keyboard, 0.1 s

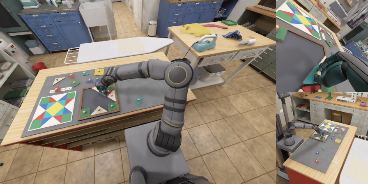R -242 523 379, -5 100 0, -91 -5 41, 8, tips 13 29 104, 18 51 106, 4 48 105. Base. Head -14 54. Camera 573, 0 81 58, 100 0 0

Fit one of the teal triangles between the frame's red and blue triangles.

> d1 f1 w1 x2
